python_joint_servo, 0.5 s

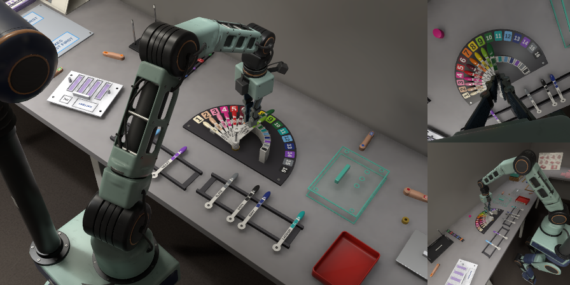R joints -18 36 -11 89 8 56 15, 566 93 108, -1 0 -100, -19 -98 0, 9. Torso joints 310. Base. Camera -277 -563 1238, 47 45 -76, 69 -72 0
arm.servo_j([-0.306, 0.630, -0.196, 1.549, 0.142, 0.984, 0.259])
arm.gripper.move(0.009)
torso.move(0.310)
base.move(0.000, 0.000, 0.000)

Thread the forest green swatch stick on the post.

arm.servo_j([-0.310, 0.634, -0.196, 1.557, 0.142, 0.962, 0.265])
arm.gripper.move(0.000)
